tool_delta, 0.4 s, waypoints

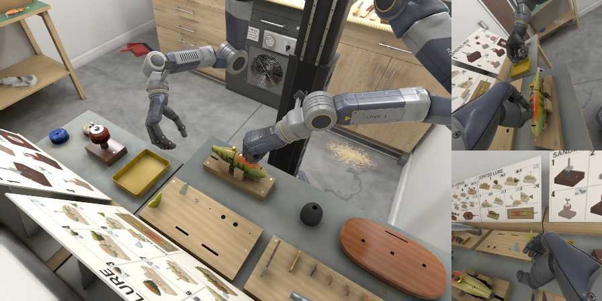R -133 583 560, 62 67 -41, -55 0 -84, 38, tips 15 20 124, 21 73 125, 4 73 125, -13 74 121, -28 76 110. L 91 592 496, -6 100 0, 99 6 -13, 0, tips 16 -43 124, 17 -53 125, 6 -43 70, -10 -40 61, -21 -40 55. Base. Camera 1569, 1 75 66, 100 -2 0

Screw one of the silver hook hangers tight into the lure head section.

R500499500500500500501t500500500m500500500r500499500l500500500 L500498499502504559500t499492497i501508497m500500495r500499496l500499497 B500500500
